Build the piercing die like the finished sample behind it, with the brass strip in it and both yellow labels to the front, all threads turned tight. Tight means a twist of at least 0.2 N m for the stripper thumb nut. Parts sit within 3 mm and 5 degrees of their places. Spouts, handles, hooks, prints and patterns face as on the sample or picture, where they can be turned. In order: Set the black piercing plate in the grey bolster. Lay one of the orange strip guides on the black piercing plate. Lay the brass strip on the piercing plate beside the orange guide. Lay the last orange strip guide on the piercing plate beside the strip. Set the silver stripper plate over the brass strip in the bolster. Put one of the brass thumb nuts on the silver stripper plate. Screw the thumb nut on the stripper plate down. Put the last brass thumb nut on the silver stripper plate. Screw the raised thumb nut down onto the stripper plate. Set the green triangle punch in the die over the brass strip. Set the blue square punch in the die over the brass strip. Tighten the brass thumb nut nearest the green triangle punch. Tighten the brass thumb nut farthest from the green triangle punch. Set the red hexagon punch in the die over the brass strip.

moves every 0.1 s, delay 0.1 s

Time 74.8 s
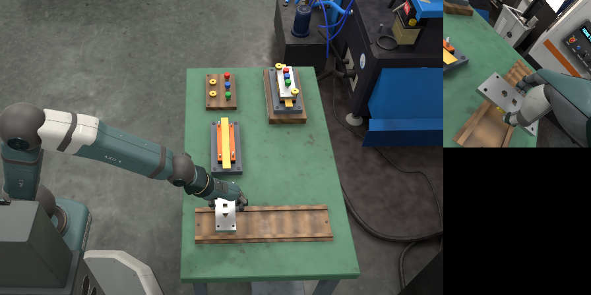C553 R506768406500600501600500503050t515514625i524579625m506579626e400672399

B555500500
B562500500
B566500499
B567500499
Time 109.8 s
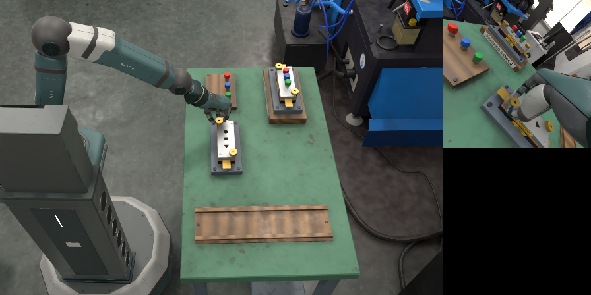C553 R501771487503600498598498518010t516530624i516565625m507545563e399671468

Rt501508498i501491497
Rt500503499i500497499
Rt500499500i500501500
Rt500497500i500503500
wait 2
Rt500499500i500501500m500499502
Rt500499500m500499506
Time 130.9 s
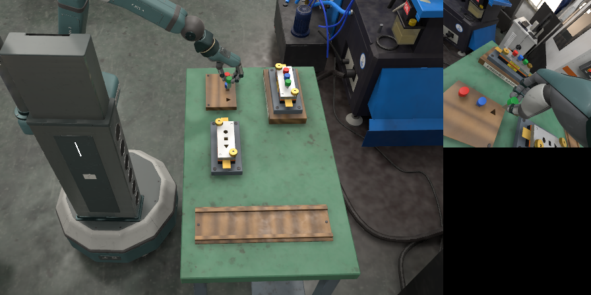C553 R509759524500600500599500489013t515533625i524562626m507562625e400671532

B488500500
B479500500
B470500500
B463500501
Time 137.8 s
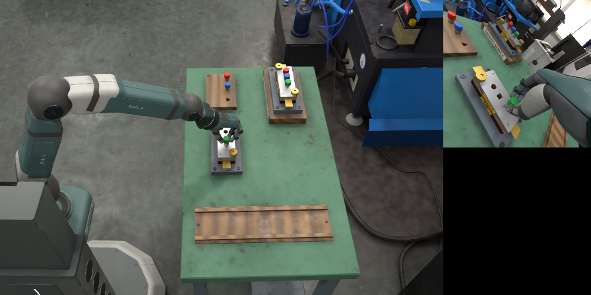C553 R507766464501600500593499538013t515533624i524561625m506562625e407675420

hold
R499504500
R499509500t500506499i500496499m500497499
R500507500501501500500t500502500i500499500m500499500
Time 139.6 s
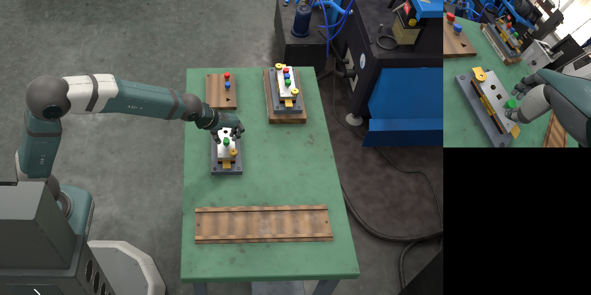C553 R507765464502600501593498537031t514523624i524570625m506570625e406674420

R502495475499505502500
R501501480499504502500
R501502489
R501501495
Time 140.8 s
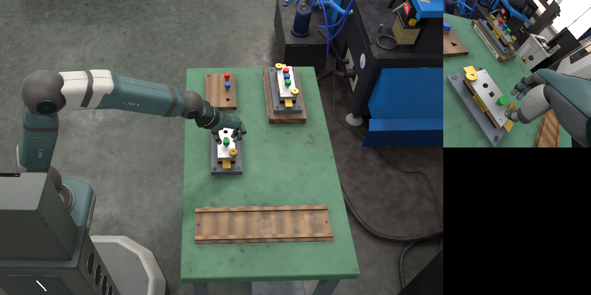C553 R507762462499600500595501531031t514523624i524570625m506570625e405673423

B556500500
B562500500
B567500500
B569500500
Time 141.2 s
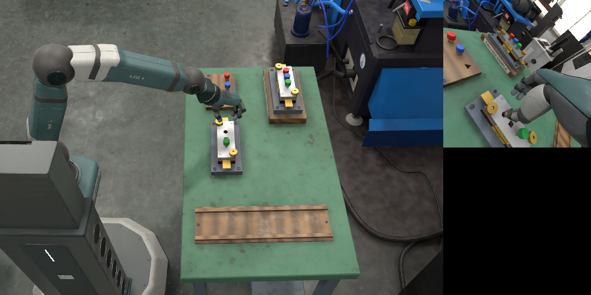C553 R508762486499600500595501531031t514523624i524570625m506570625e405673445

B569500500
B567500500
B563500500
B557500501
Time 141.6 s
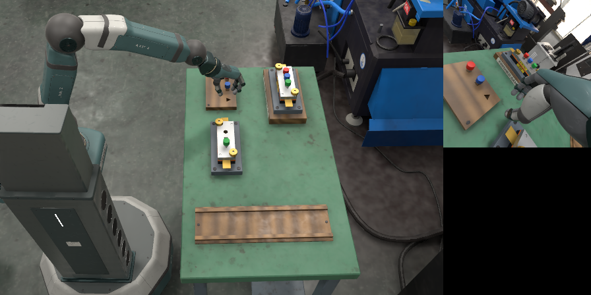C553 R508762518499600500595501531031t514523624i524570625m506570625e405673481

B549500501
B539500500
B528500500
B517500500
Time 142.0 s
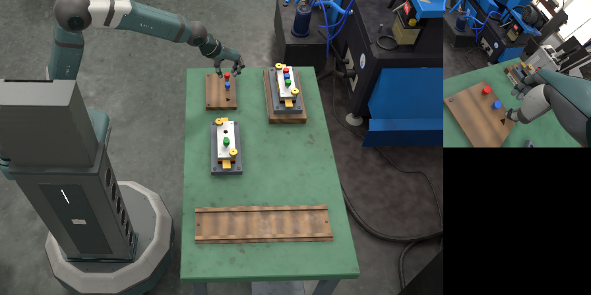C553 R508762535499600500595501531031t514523624i524570625m506570625e406673495

hold
hold
hold
hold
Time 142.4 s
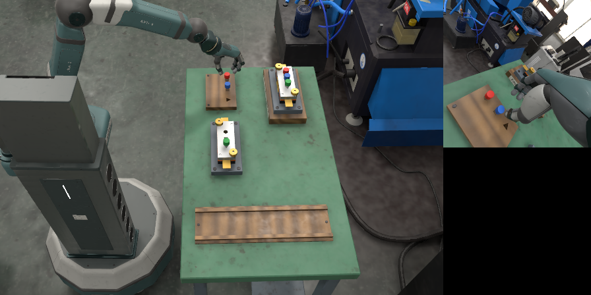C553 R508762537499600500595501531031t514523624i524570625m506570625e406673500

hold
hold
R500513499
R500526499
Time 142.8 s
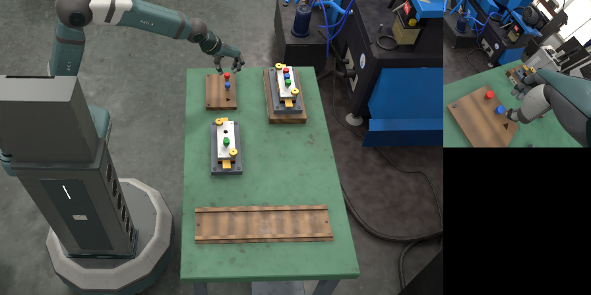C553 R508762537500600500595500531031t514523624i524570625m506570625e406673499

R500530499
R500526499
R500522499
R500519500
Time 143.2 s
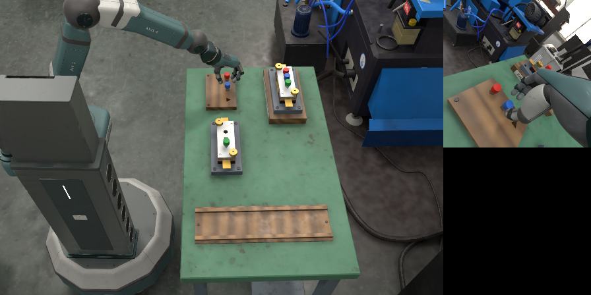C553 R508774537499600500595501531031t514523624i524570625m506570625e410675501

R500511500
hold
hold
R500500500t501506500i500495500m500496500
hold
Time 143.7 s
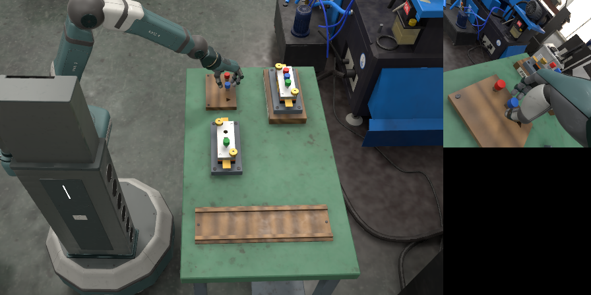C553 R508778537499600500595501531031t514523624i524570625m506570625e412676502

Rt500506500i500495500m501496500
Rt500505500i500495500m501496500
Rt500504500i500495500m500496500
Rt500505500i500495500m500496500
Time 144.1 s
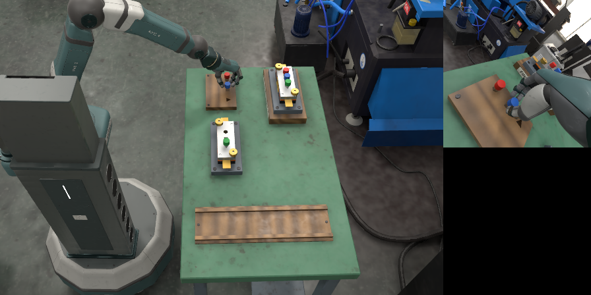C553 R508778537499600500595501531019t515530625i524564625m507565625e412676502

Rt500500499i499494500m500495500
Rt500503499i499498500m500499500
Rt501508498i499498499m500498499
Rt501512497i499498498
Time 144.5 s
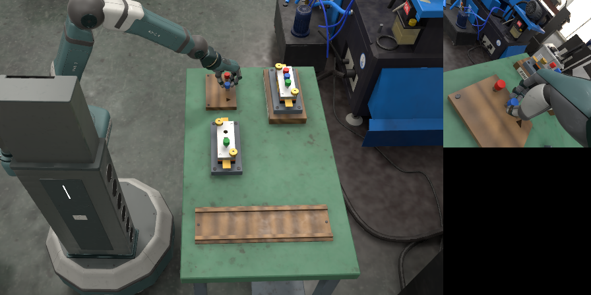C553 R509778537500600500595501531015t515531625i524560626m507562626e412676502

Rt501510497i499497498m500497498
Rt501510497i499495498m499495498
Rt501509498i499494499
hold
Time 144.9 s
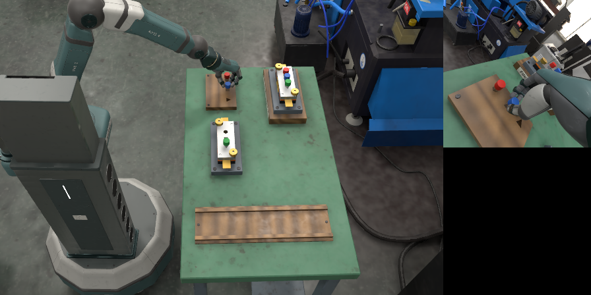C553 R508778537499600500595501531013t515533624i524561625m507563625e412676502

Rt500509498
R500499500
R500493500
R500485500
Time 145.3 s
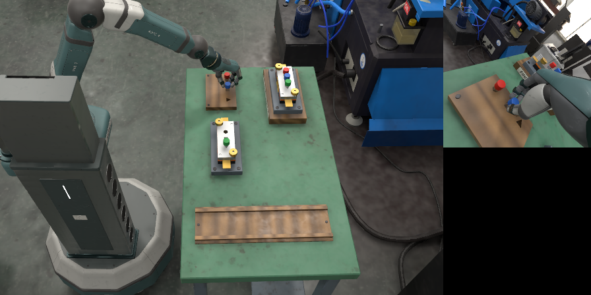C553 R508778537499600500595501531013t515533625i524560626m506562625e412676501

R500478500
R500473500
R500465500
R499460499
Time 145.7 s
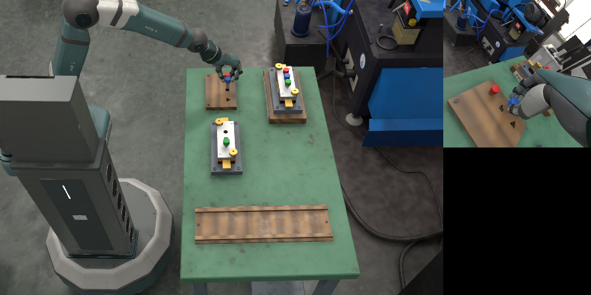C553 R509770537500600500595500531013t515533625i524560626m506562625e409675500

R498466498
R497477497
R498489498500501501500
hold
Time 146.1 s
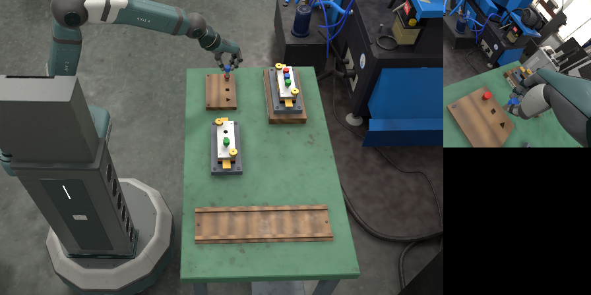C553 R508756536500600500595500531013t515533625i524560626m506562625e403672498

hold
hold
B499500500
B494500500
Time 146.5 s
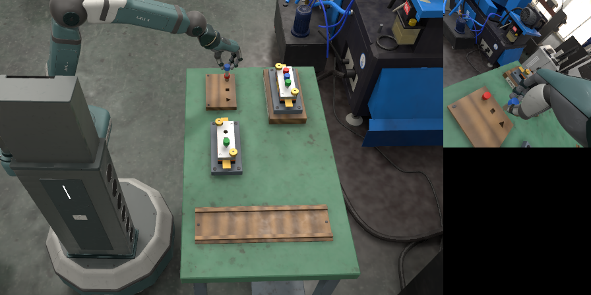C553 R508755536499600500595501530013t515533625i524560626m506562625e403672498

B483500500
B470500500
B458500500
B448500501
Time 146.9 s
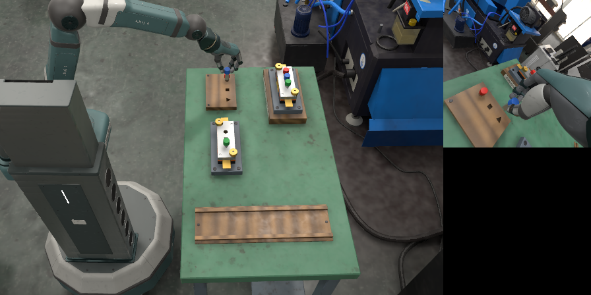C553 R507755530499600500595501530013t515533625i524560626m506562625e402672492

B440500501
B436500501
B434500500
B434500500
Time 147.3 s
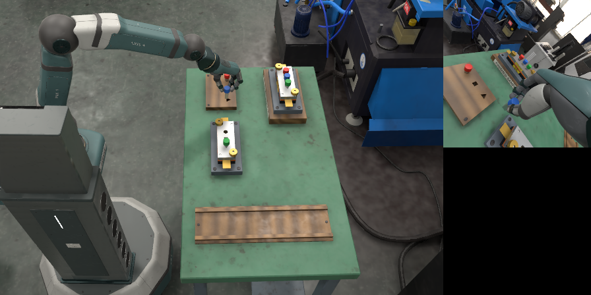C553 R507755502499600500595501530013t515533625i524560626m506562625e402672461

B437500500
B443500501
B450500501
B461500500
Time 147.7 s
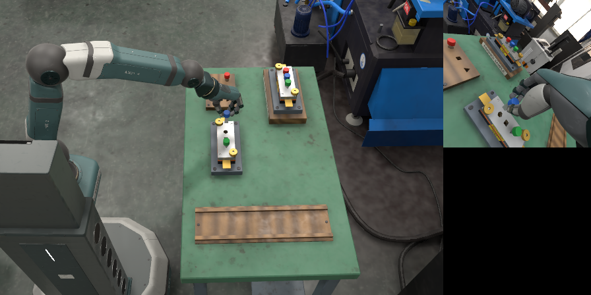C553 R507755479499600500595501530013t515533625i524560626m506562625e402672442

B472500500
B485500500
hold
hold
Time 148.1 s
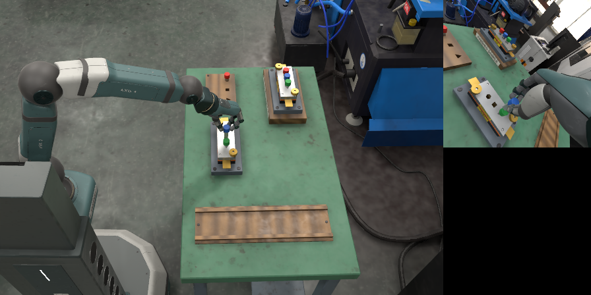C553 R507755467499600500595501530013t515533625i524560626m506562625e402672429

hold
hold
hold
hold
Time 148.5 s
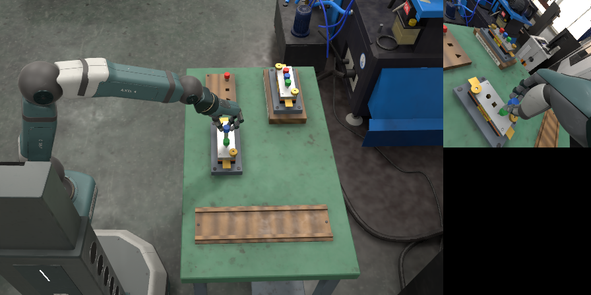C553 R507755467499600500595501530013t515533625i524560626m506562625e402672429

R502500503499500503500
R503500505498500507500
R505500509497499511500
R506500510496499514500
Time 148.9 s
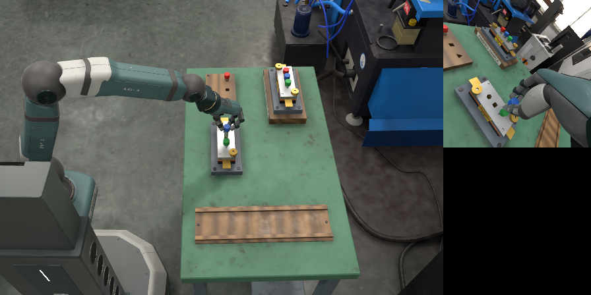C553 R507755468494600499595506530013t515533625i524560626m506562625e404673430

R507502511496499514500
R506506510496500513500
R505513507497500511500
R504519503497500509500
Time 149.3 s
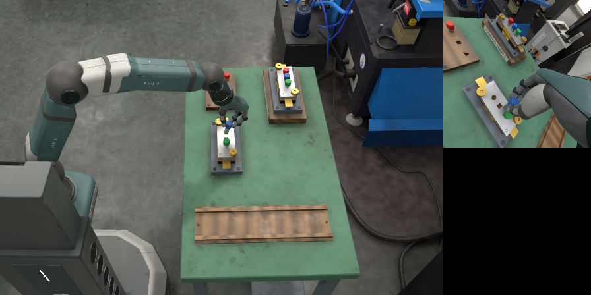C553 R509757472473596492591528530013t515533625i524560626m506562625e418680435

R504519501498500507500
R502514501498500505500
R501507501
hold
